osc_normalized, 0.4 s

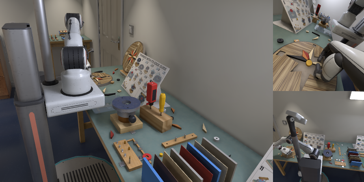R 257 495 841, 20 -10 -98, -14 -99 7, 1, tips 24 49 155, 26 80 157, 9 62 97, -14 58 87, -31 57 78. Base. Camera -112 -1015 1434, 43 80 -41, 89 -45 4

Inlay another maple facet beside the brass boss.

[0.000, 0.000, 0.000, 0.000, 0.000, 0.000, 0.89, -0.001, -0.044, 0.004, -0.003, 0.050, 0.004, 0.000, 0.000, 0.010, 0.000, -0.001, 0.010, -0.001, 0.000, 0.006, 0.000, 0.000, 0.000]
